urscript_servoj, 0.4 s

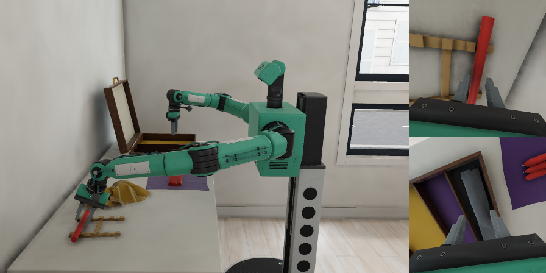R joints 95 66 -83 106 -85 100 -129, 544 -383 176, 1 0 -100, 17 99 0, 48. L joints 92 41 -105 57 92 -57 -69, 828 427 42, 40 0 -92, 92 6 40, 31. Torso joints 575. Base. Camera 405 1667 686, -2 -97 -25, -100 1 2
servoj([1.6618, 1.1511, -1.4404, 1.8557, -1.4796, 1.7537, -2.2572]) # right
rq_move(143) # right
servoj([1.6075, 0.7212, -1.8341, 0.9937, 1.6042, -0.9876, -1.2062]) # left
rq_move(183) # left
set_torso([0.575])
set_base([0.000, 0.000, 0.0000])

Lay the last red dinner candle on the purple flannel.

servoj([1.5850, 0.7067, -1.8295, 0.9693, 1.5970, -0.9677, -1.2144]) # left
